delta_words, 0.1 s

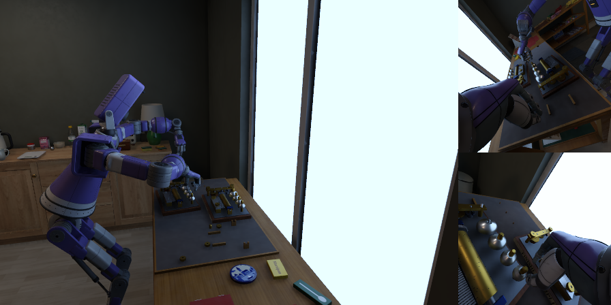R -202 625 1477, 3 100 1, 71 -3 70, 14, tips 15 26 124, 15 68 125, 6 43 74, -10 40 66. L -345 544 1911, 0 100 0, -42 0 91, 0, tips 15 -41 124, 23 -50 125, 6 -50 125, -10 -41 61. Base. Camera 748, 0 27 96, 100 0 0

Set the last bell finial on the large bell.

R right 14 up 8 near 27 tipaway 0 open 1t500499500i500501500m500500500r500501499 L right 0t500496499i499502499m500502499r500500500 B500500500
